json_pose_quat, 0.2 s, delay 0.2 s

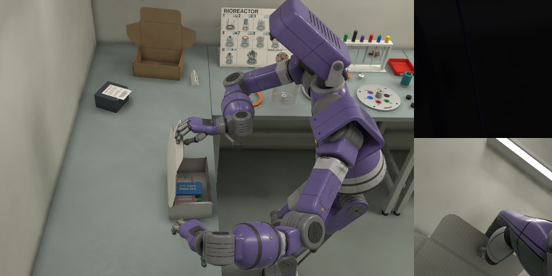R 528 33 1075, 70 2 -71, 71 3 70, 0, tips 14 39 123, 17 52 124, 4 52 125, -12 54 122. L 489 444 1063, 9 -16 -98, -50 85 -18, 96, tips 15 12 123, 21 -104 125, 4 -106 125, -13 -107 122. Base. Camera 525 1183 2137, -6 -74 -67, -100 4 4
{"right": {"position": [0.528, 0.033, 1.075], "rotation": [0.263, 0.642, 0.667, 0.272], "gripper": 0.000, "thumb": [0.014, 0.039, 0.123], "index": [0.017, 0.052, 0.124], "middle": [0.004, 0.052, 0.125], "ring": [-0.012, 0.054, 0.122]}, "left": {"position": [0.489, 0.444, 1.063], "rotation": [0.023, -0.260, 0.961, -0.089], "gripper": 0.096, "thumb": [0.015, 0.012, 0.123], "index": [0.021, -0.104, 0.125], "middle": [0.004, -0.106, 0.125], "ring": [-0.013, -0.107, 0.122]}, "base": [0.000, 0.000, 0.000]}

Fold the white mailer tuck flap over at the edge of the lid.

{"right": {"position": [0.510, 0.031, 1.052], "rotation": [0.330, 0.613, 0.632, 0.341], "thumb": [0.018, 0.060, 0.114], "index": [0.020, 0.038, 0.118], "middle": [0.005, 0.040, 0.121], "ring": [-0.011, 0.048, 0.119]}, "left": {"position": [0.490, 0.444, 1.063], "thumb": [0.015, 0.012, 0.124], "index": [0.021, -0.105, 0.125]}}
